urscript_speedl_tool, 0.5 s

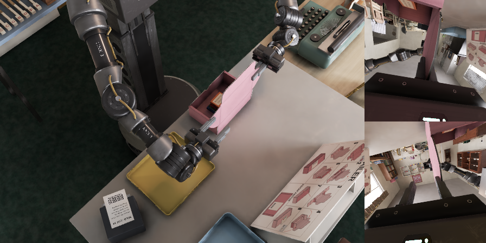R 65 1101 607, 66 8 75, -75 0 66, 50. L 194 1101 808, -66 9 -75, 75 0 -66, 2. Camera 1270, -5 87 49, 100 6 0

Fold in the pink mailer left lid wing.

speedl(in_tool([-0.006, 0.077, 0.069, 0.00, 0.00, 0.00]), a=5) # right
rq_move(140) # right
speedl(in_tool([0.000, 0.000, 0.000, 0.00, 0.00, 0.00]), a=5) # left
rq_move(252) # left
